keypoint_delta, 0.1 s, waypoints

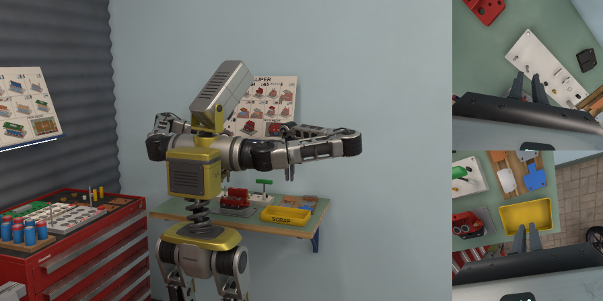R 258 470 1743, 5 99 13, 93 0 -37, 9. L -14 542 2000, -2 99 14, 99 0 14, 18. Base. Camera 651, 0 20 98, 100 1 0

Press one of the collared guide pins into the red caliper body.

R499500500497499502506499499 L502500498498500503498500503 B500500500
